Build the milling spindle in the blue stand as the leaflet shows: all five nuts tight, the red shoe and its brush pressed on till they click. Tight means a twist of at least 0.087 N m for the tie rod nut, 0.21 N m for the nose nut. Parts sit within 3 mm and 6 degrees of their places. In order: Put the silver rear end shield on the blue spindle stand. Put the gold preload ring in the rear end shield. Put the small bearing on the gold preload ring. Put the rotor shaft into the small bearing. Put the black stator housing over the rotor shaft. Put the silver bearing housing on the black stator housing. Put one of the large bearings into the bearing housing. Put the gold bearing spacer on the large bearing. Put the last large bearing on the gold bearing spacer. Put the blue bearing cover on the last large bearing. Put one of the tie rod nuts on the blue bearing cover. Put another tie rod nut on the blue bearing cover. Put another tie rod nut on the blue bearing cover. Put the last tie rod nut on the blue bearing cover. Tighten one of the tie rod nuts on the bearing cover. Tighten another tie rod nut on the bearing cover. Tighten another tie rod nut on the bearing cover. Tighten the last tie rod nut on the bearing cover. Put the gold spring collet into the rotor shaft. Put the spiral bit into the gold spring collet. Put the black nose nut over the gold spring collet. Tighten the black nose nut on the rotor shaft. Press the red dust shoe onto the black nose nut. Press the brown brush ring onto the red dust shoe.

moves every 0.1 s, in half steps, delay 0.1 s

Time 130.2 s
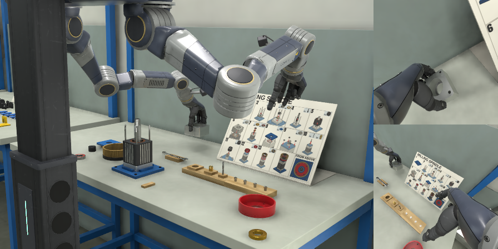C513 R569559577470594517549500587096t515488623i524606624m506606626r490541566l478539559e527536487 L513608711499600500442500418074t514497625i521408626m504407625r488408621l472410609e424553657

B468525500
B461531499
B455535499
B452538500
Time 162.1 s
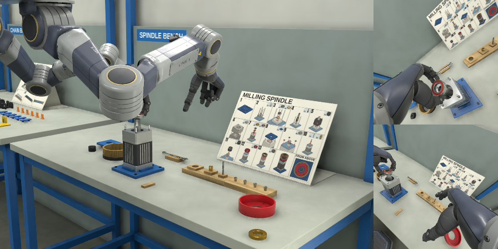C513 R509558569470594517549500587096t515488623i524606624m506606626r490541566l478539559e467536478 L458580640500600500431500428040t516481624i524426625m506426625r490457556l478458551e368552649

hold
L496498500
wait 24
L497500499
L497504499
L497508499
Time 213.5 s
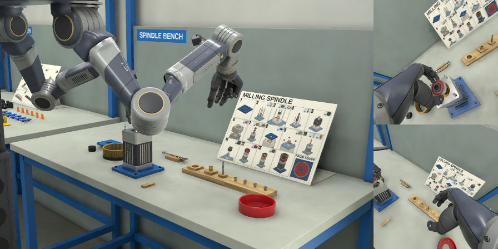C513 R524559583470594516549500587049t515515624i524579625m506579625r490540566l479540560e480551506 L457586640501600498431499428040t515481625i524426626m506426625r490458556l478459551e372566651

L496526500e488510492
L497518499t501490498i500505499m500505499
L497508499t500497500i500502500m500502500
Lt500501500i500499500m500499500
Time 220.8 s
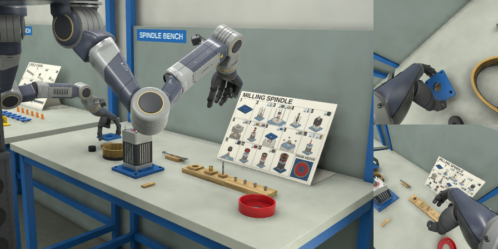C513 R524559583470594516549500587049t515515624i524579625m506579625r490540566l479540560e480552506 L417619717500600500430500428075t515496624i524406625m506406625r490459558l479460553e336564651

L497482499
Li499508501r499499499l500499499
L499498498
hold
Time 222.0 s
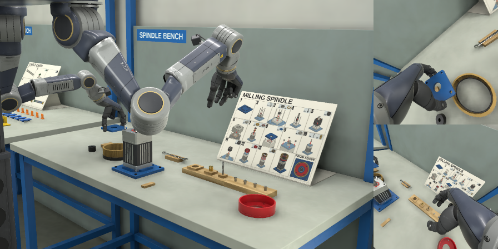C513 R524558583470594516549500587049t515515624i524579625m506579625r490540566l479540560e480552506 L427606698500600501430501428075t515496624i523406626m506406625r490458556l478459551e337567647

L540452419
L540450419e531500514
L540450419e536496523
L540450419e543494524
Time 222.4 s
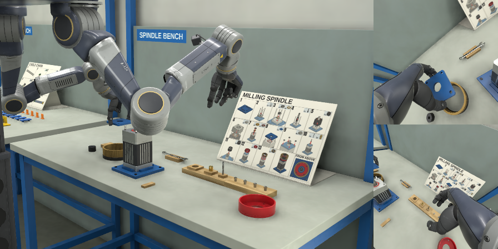C513 R524559583470594516549500587049t515515624i524579625m506579625r490540566l479540560e480552506 L436595681500600501431501428075t515496624i523406626m506406625r490458556l478459551e343569647

L540450419e552490525
L540450419e560486529
L538452419e569484530
L538452419e576480527
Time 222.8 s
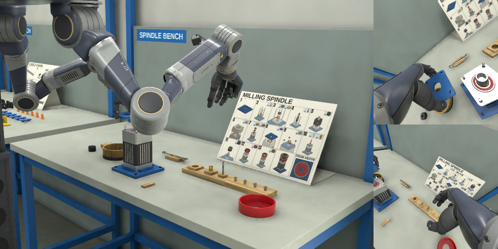C513 R524559583470594516549500587049t515515624i524579625m506579625r490540566l479540560e480552506 L446583661500600501431500428075t515496624i523406626m506406625r490458556l478459551e357566654

L540450419e585476522
L540450419e589472516
L536460425e586472506
L523494449
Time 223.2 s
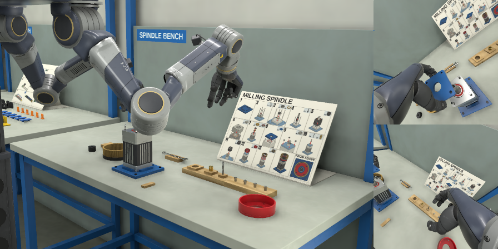C513 R524559583470594516549500587049t515515624i524579625m506579625r490540566l479540560e480551506 L455573643500600501431500428075t515496624i523406626m506406625r490458556l478459551e376560657

L511530472
L501542491
L496536500
L496520500
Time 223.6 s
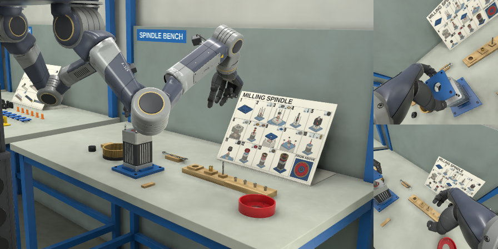C513 R524559583470594516549500587049t515515624i524579625m506579625r490540566l479540560e480552506 L457580640500600500431500428075t515496624i523406626m506406625r490458556l478459551e375563654

L497506499
hold
hold
hold
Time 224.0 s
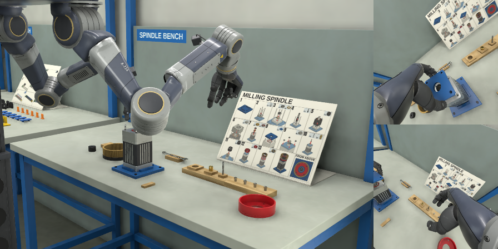C513 R524559583470594516549500587049t515515624i524579625m506579625r490540566l479540560e480552506 L457581640500600500430500428075t515496624i523406626m506406625r490458556l478459551e375563654

hold
L494498502
L494498502
hold
hold
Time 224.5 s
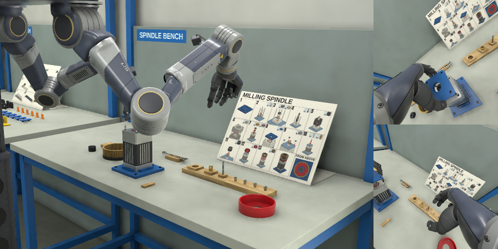C513 R524559583470594516549500587049t515515624i524579625m506579625r490540566l479540560e480552506 L457581640500600500430500428075t515496624i523406626m506406625r490458556l478459551e374563654

L497510499
L497520499
L496524500
L497520499
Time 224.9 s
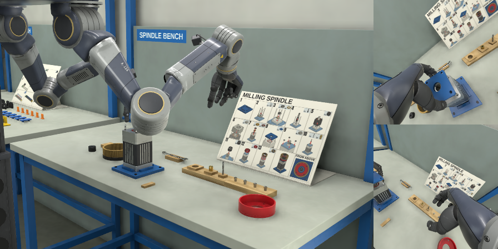C513 R524559583470594516549500587049t515515624i524579625m506579625r490540566l479540560e480552506 L457584640500600500430500428075t515496624i523406626m506406625r490458556l478459551e373564653

L497512499
hold
hold
hold
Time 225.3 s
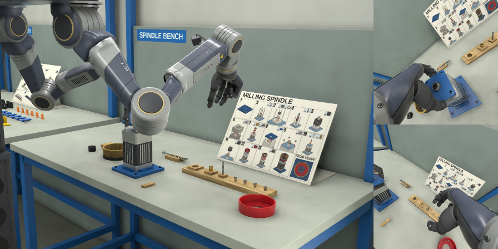C513 R524559583470594516549500587049t515515624i524579625m506579625r490540566l479540560e480552506 L457587640500600500430500428075t515496624i523406626m506406625r490458556l478459551e372565652

L496498501
hold
L498502501
L498508501e497498503
L496512500e494500502
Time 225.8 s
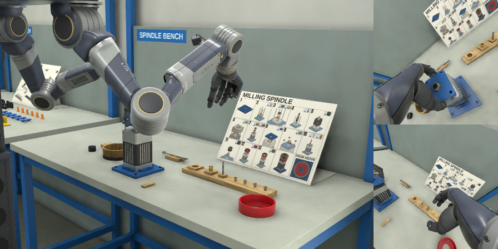C513 R524559583470594516549500587049t515515624i524579625m506579625r490540566l479540560e480551506 L457588640500600500430500428075t515496624i523406626m506406625r490458556l478459551e371565652

L496510500
hold
L498500501
hold
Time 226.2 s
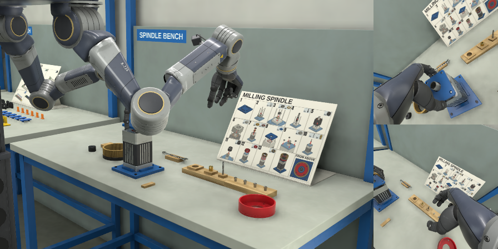C513 R524559583470594516549500587049t515515624i524579625m506579625r490540566l479540560e480552506 L457589640500600500430500428075t515496624i523406626m506406625r490458556l478459551e371566651

hold
L496506500
L496514500
L496516500
L498512501t501488500i500506500m500506500
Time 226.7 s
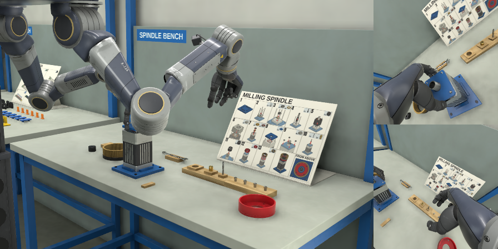C513 R524559583470594516549500587049t515515624i524579625m506579625r490540566l479540560e480552506 L457592640500600500430500428075t515496624i523406626m506406625r490458556l478459551e369567650

L498506501t500496500i500502500m500502500
Lt500501500i500499500m500499500
Lt500502500i500498500m500498500
Lt500503500i500497500m500496500
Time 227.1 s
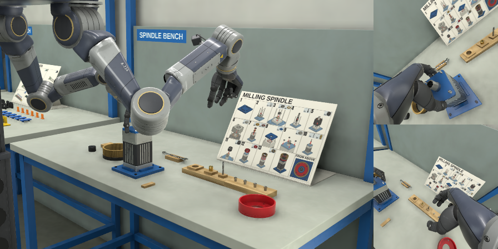C513 R524559583470594516549500587049t515515624i524579625m506579625r490540566l479540560e480552506 L457593640500600500430500428077t515498624i524405625m506406625r490458556l478459551e369567650

Lt500504500i500496500m500496500
Lt500509500i500495501m500493500r500500503l500501502
Li500496500m500495500r500501504l501502505
Lm500497500r500502507l500501504
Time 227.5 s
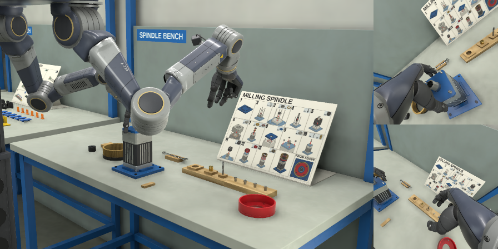C513 R524559583470594516549500587049t515515624i524579625m506579625r490540566l479540560e480552506 L457593640500600500430500428094t515507624i524399626m506398625r490458558l478460553e369567650

Li500499500r500500504
Lr500500504l500500502
Lr500500502
Lr500500502
